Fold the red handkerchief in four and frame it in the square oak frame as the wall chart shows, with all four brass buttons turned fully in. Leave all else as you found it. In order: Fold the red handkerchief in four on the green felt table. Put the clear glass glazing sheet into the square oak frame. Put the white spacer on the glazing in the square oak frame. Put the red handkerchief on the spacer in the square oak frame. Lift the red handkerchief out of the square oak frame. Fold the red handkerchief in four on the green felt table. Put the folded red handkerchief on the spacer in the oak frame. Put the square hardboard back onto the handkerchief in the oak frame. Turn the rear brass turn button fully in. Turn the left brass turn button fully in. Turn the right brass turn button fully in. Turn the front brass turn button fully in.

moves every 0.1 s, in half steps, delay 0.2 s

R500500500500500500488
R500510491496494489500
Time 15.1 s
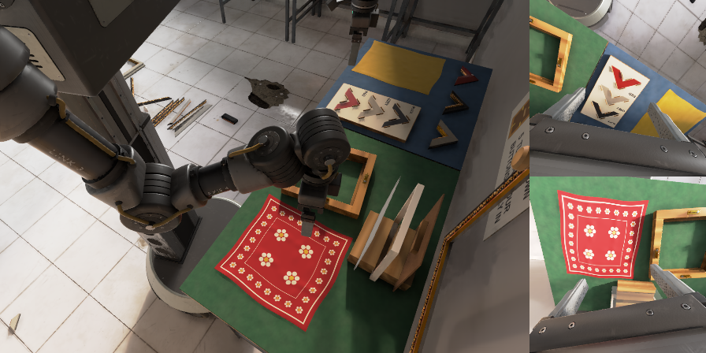C554 R520641330500600500525500597110e446610319 L562631457500600500525500597110e522549499

R497524479488486474477
R493534470484480463500
R493532470484478463488
R495526473487478468500
R497520479489478476494
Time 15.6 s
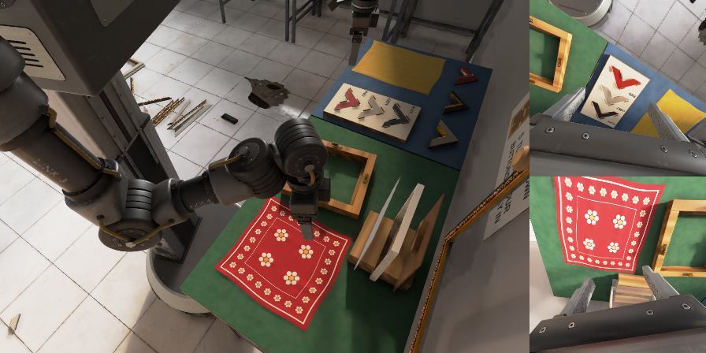C554 R519647325521597492514505599073e435613308 L562631457500600500525500597110e522549499

R498518483490476482500
R498514483491472487497
R497512481488466491500
R497512481487462493496
R497510481486458499500
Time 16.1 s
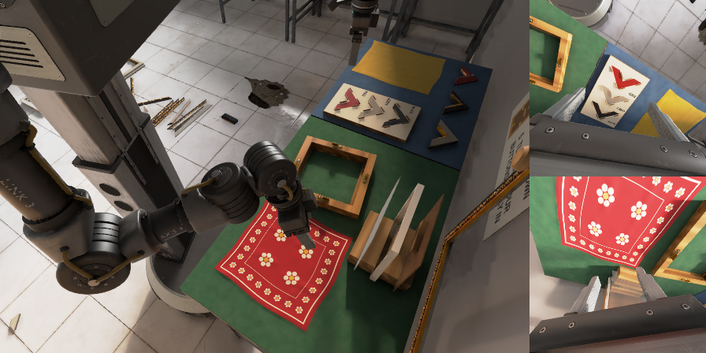C554 R518651320538592490491514599064e427611294 L562631457500600500525500597110e522549499

R497510481485454501496
R498508483482448505500
R497508481481444508496
R498506483481444511500
R497504481478442514496
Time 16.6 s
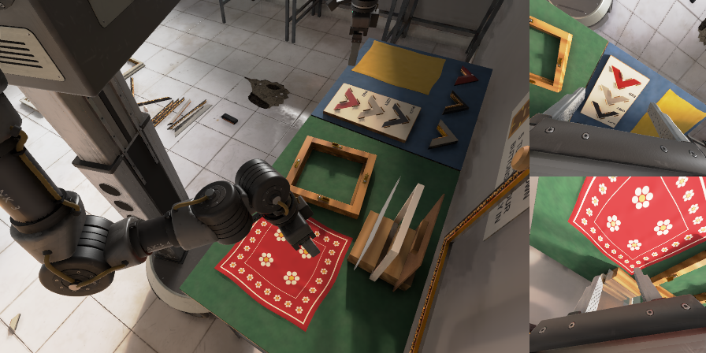C554 R518653315540592494451527583052e423612297 L562631457500600500525500597110e522549499

R498502483479444516500
R498502483481450515496
R497502486483452514500
R498502483483454514496
R499502485483454514500
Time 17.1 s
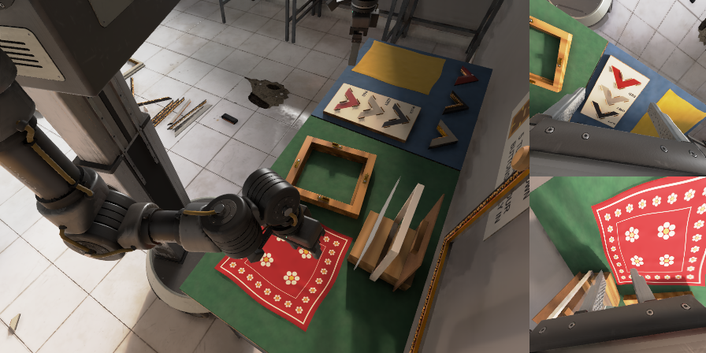C554 R517654312532595495419530550044e426614309 L562631457500600500525500597110e522549499

R498500483482454512496
R496502484483452514500
R498502483484454513500
R500500488487466509500
R499500494
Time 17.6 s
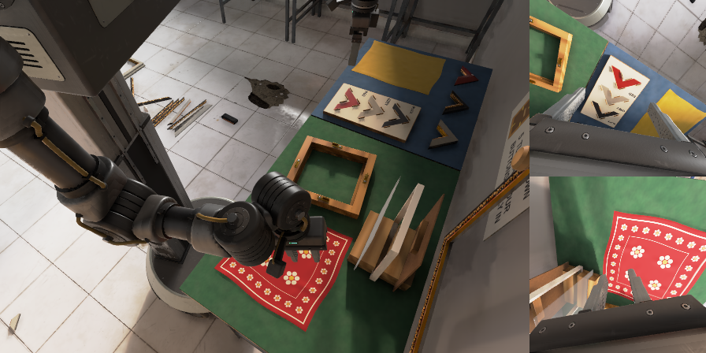C554 R516655307522597492403523503036e435613316 L562631457500600500525500597110e522549499

R499498498498496501500
R499500498
hold
hold
L501502493499504498500
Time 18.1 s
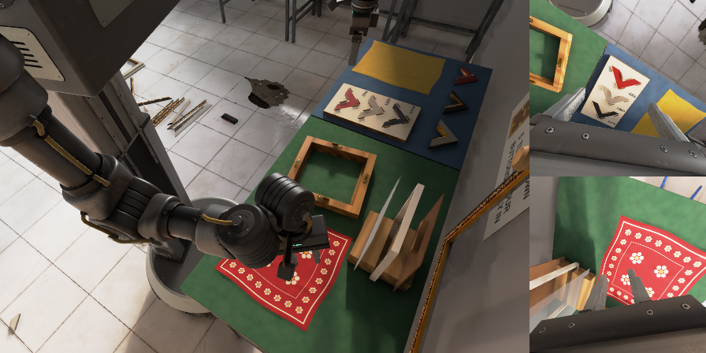C554 R516655306521597491402521495036e436613315 L562631457500600500525500597110e522549499

L504510477498512496500
L507522455498522492500
L509532433496532489500e506538469
L509542411493542483500e501554463
R500500500 L506548390493548479500e498564455
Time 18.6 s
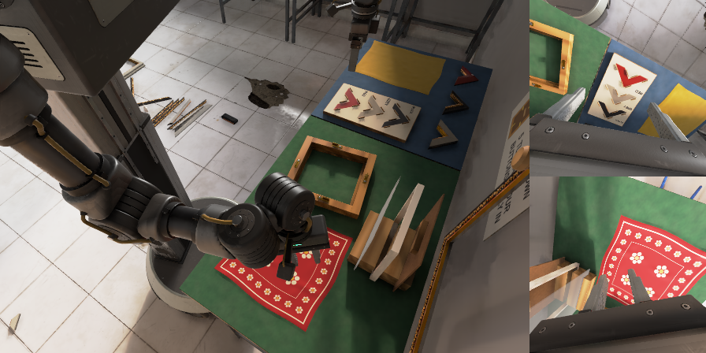C554 R516655306521597491402521495036e436613315 L563635449505600498538500592110e523553495

L500550370493554474500e495572446
L492550352492558473500e489582438
L481548340493558470500e476590431
L468542337494556469500e464596426
L455534338496550468500e452600424
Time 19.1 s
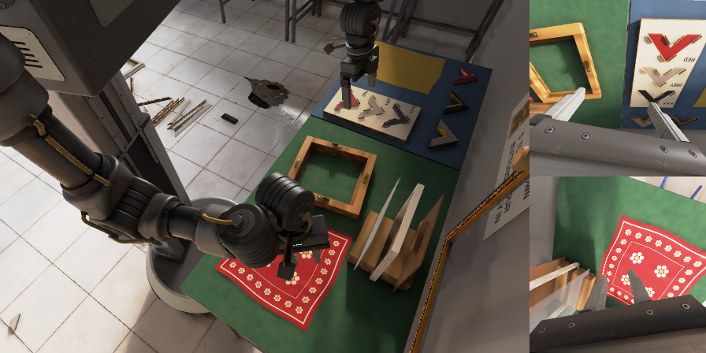C554 R516655306521597491402521495036e436613316 L563646420520597487573495569110e522567484

L444526346499544469500e439600422
L432518359504538473500e425596420
L427510378506532478500e414588422
L421506397511526483500e407580421
L417506418515522490500e403572426
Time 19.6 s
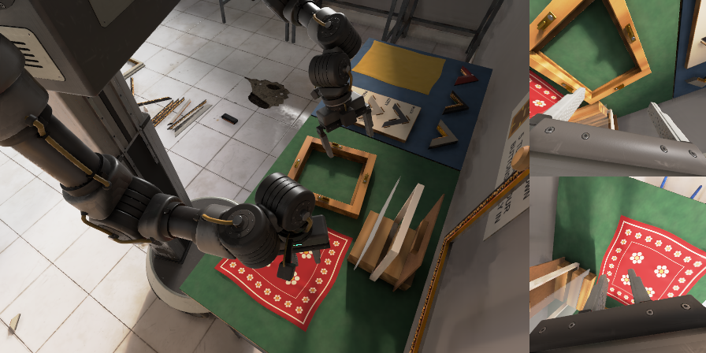C554 R516655306521597491402521495036e436613315 L548653379536590475591473533110e505595460

L415504437517518498500e402558428
L416502455518514504500e407544434
L418502467518512508500e413534440
L424502478516510512500e422524449
L432502484515510515500e433516457
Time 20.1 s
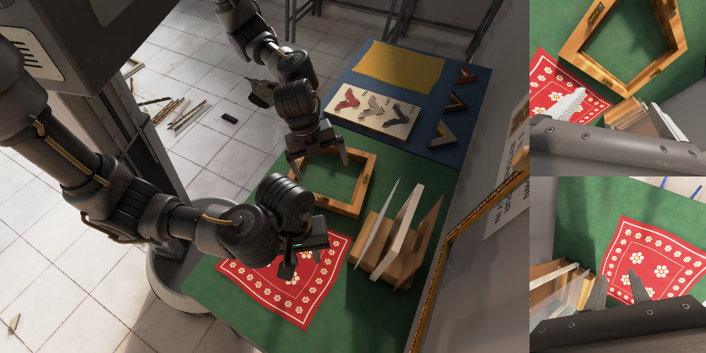C554 R516655306521597491402521495036e436613316 L527655364533593483594469514110e481610442

L442500490512508514500
L456500494508506511500
L472500499506504506500
L487500500504502503500
L496502500501500502500
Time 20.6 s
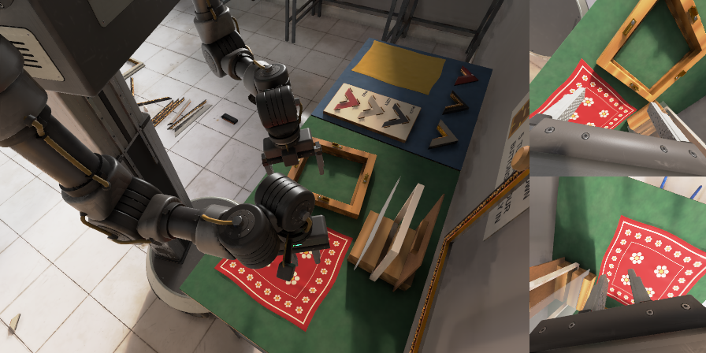C554 R516655306521597491402521495036e436613315 L514655361522597490598478505110e468612434

hold
hold
hold
L500498500
B500500497
B500500491
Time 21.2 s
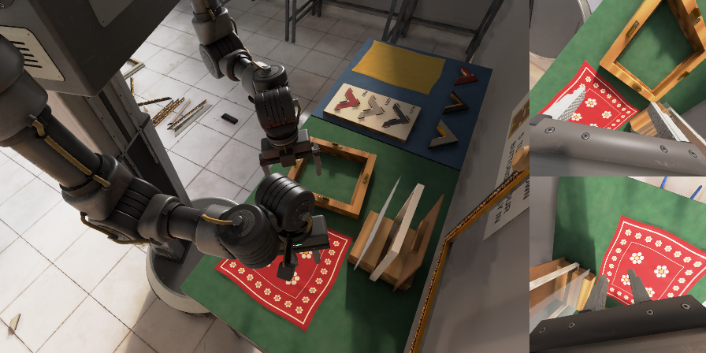C554 R516655306521597491402521495036e436613315 L513655361521597490598479505110e468612433

B500500484
B500500478
R499500498 L499500498 B500500472
B500500466
B500500460
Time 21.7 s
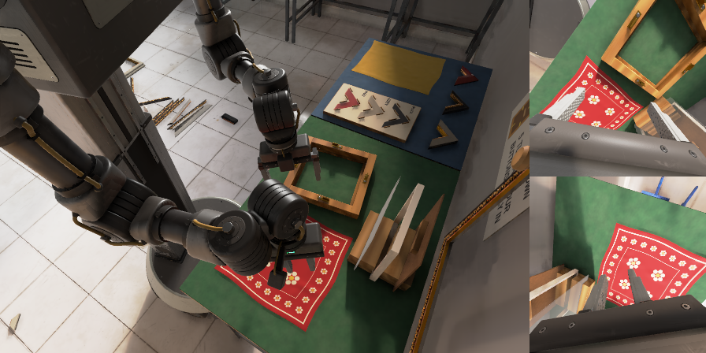C554 R511655301521597489402521501036e432613314 L512655356521597489598479499110e470612430

B500500455
R497500499 L499500498 B500500450
B500500444
B500500439
B500500434
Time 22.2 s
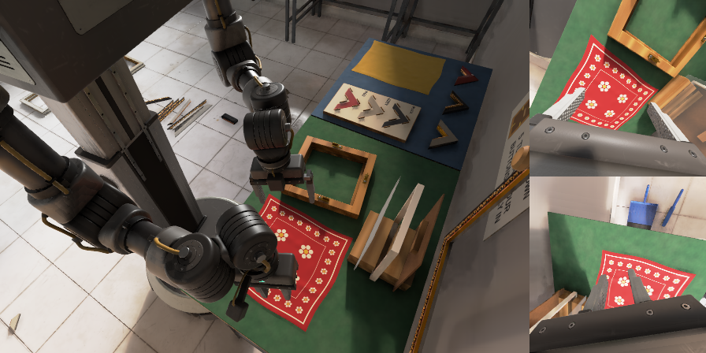C554 R496655286519597486404521517036e420613314 L506655340518597486596479483110e478612421

B500500431
B500500428
B500500423
B500500421
L500500500500502500500 B500500417
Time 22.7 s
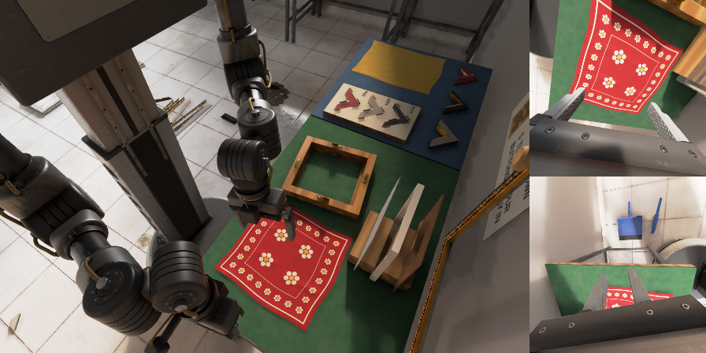C554 R469655270514597482411521541036e402613315 L492655320514597482589479459110e485612405

B500500415
B500500413
R497498499 B500500412
B500500410
B500500410
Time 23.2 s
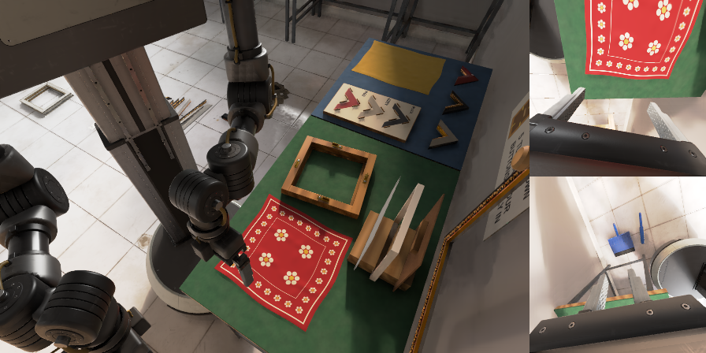C554 R432655260508597478428521566036e383613324 L470655300508597478572479434110e488612384

R500500500 B500500410
B500500410
B500500410
L498498501 B500500411
B500500413
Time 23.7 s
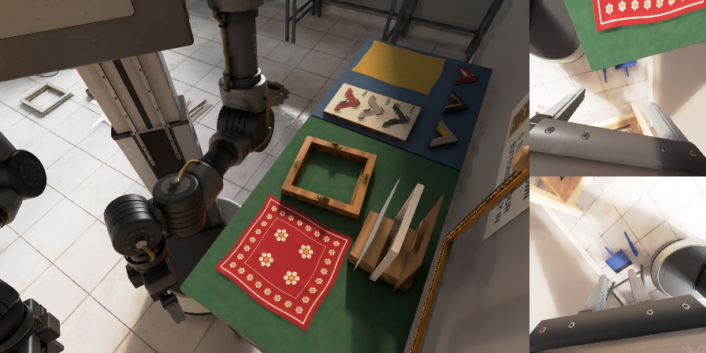C554 R396655261502597477450521584036e369613335 L444655289501597477550479416110e486612366

B500500415
B500500419
B500500421
L502500499 B500500425
B500500427
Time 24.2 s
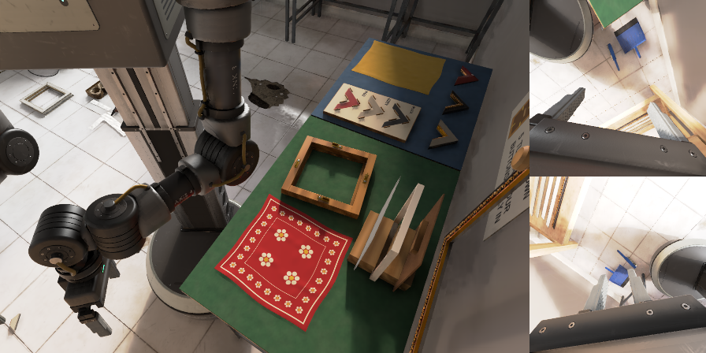C554 R357655275494597478480521596036e355613356 L411655286494597478519479404110e475612343

B500500432
R502500499 B500500435
B500500441
B500500446
B500500450
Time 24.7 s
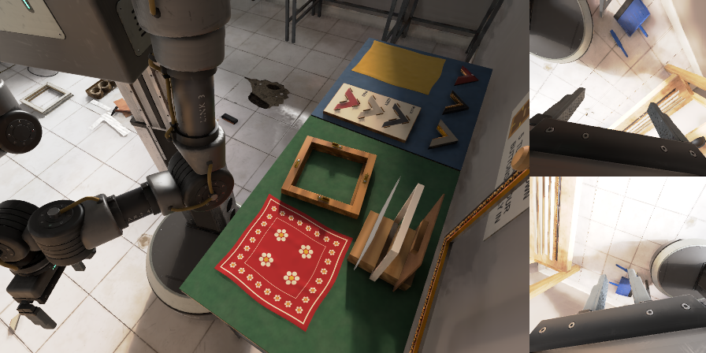C554 R333655293489597480504521598036e350613372 L388655291489597480496479402110e464612330

B500500456
B500500461
R502500499 L502500499 B500500467
L502500499500498500500 B500500473
B500500480
